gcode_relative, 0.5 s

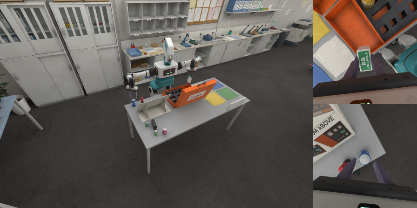R 280 -621 147, 0 0 -100, -65 -76 0, 66. L 299 269 208, 0 0 -100, -50 -87 0, 43. Base. Camera 1536 -1000 1228, -64 37 -68, 47 88 3

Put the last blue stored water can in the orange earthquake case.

T1 G91 G1 X-0.8 Y-0.4 Z-56.2 A-0.2 B-0.2 C0.0 S73.6
T2 G91 G1 X0.0 Y0.0 Z0.0 A0.0 B0.0 C0.0 S33.5
